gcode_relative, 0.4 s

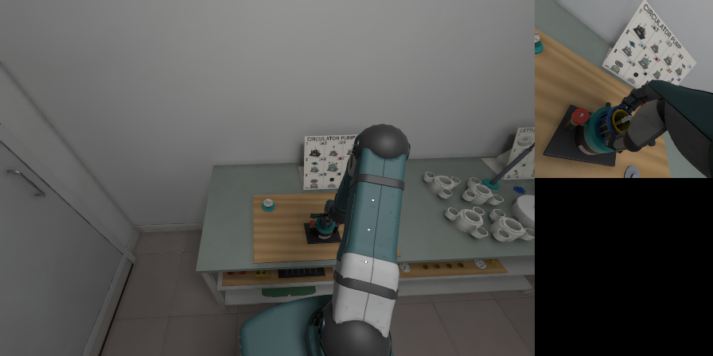R 507 -199 898, 0 0 -100, 90 -43 0, 50, tips 15 12 124, 24 77 125, 6 77 125. Camera 19 158 1739, 67 -12 -73, -18 -98 0

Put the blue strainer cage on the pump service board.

G91 G1 X0.1 Y-0.2 Z41.9 A0.0 B0.0 C0.0 S35.6
